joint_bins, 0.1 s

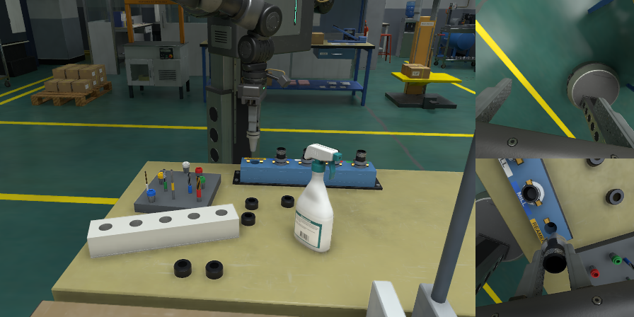R joints 100 44 -118 140 -71 -11 -35, 350 -283 175, 0 -1 -100, 62 -79 0, 27. L joints -6 133 7 114 -69 37 126, 376 511 440, 0 0 -100, 0 -100 0, 110. Torso joints 752. Base. Camera 1115 -931 503, -73 56 -39, 61 79 0

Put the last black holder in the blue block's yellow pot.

126 126 128 126 128 127 121 39 128 128 128 128 128 128 128 255 128 128 128 128
